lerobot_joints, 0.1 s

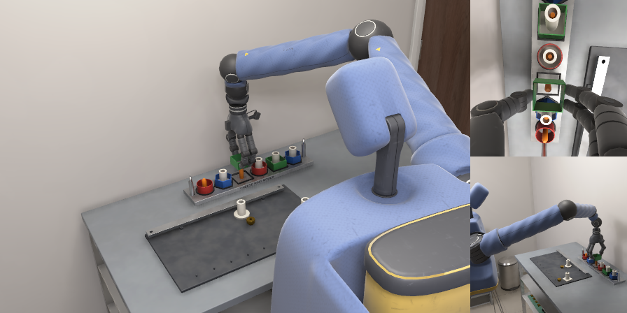R joints 113 13 -123 75 -69 28 -37, 922 -59 903, 0 0 -100, -99 -13 0, 51, tips 0 -38 176, 15 36 178, -15 36 178. Torso joints 563. Base. Camera -563 487 1822, 82 -29 -50, -36 -93 -6
{"j1.pos": 113.1, "j2.pos": 13.0, "j3.pos": -122.8, "j4.pos": 74.7, "j5.pos": -69.2, "j6.pos": 28.4, "j7.pos": -36.9, "grip.pos": 34, "thumb_x.pos": 0.0, "thumb_y.pos": -37.6, "thumb_z.pos": 176.1, "index_x.pos": 15.2, "index_y.pos": 36.2, "index_z.pos": 177.8, "middle_x.pos": -15.2, "middle_y.pos": 36.2, "middle_z.pos": 177.8, "t1.pos": 562.6, "forward.pos": 0.0, "left.pos": 0.0, "turn_left.pos": 0.0}

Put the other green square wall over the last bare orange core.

{"j1.pos": 112.6, "j2.pos": 13.0, "j3.pos": -122.8, "j4.pos": 74.7, "j5.pos": -68.9, "j6.pos": 28.0, "j7.pos": -36.8, "grip.pos": 24, "thumb_x.pos": 0.0, "thumb_y.pos": -28.3, "thumb_z.pos": 173.9, "index_x.pos": 15.2, "index_y.pos": 28.8, "index_z.pos": 176.3, "middle_x.pos": -15.2, "middle_y.pos": 28.6, "middle_z.pos": 176.1, "t1.pos": 562.5, "forward.pos": 0.0, "left.pos": 0.0, "turn_left.pos": 0.0}
